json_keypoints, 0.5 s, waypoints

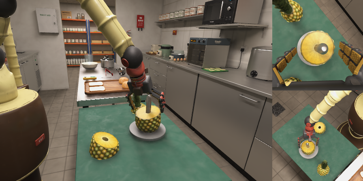R 687 116 969, 24 35 -90, 95 -26 16, 132. Camera 694 -578 1299, -9 94 -33, 99 10 2
{"arm": {"points": [658.1, 73.8, 1077.9, 615.3, 135.7, 957.5, 759.6, 95.6, 981.1]}}

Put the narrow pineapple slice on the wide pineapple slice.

{"arm": {"points": [585.8, 28.9, 1123.7, 557.5, 98.4, 1003.3, 690.0, 28.8, 1027.3]}}
